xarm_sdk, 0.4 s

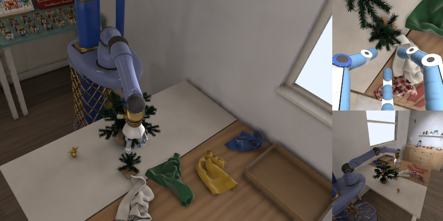R 633 -265 211, 0 0 -100, 100 0 0, 40, tips 0 -28 147, 24 14 147, -24 14 147. Base. Camera 1257 -789 1211, -48 55 -68, 66 74 13
arm.set_servo_cartesian([633.0, -264.8, 211.3, -179.7, 0.0, 90.1])
arm.set_gripper_position(236)
arm.move_thumb(0.0, -28.0, 146.9)
arm.move_index(23.9, 13.7, 146.7)
arm.move_middle(-24.1, 13.7, 146.9)
base.move(0.0, 0.0, 0.0)

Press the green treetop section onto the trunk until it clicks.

arm.set_servo_cartesian([620.9, -264.4, 163.3, -179.8, 0.0, 90.1])
arm.set_gripper_position(55)
arm.move_thumb(0.0, -11.6, 142.0)
arm.move_index(6.5, 4.2, 139.8)
arm.move_middle(-5.7, 3.8, 139.9)
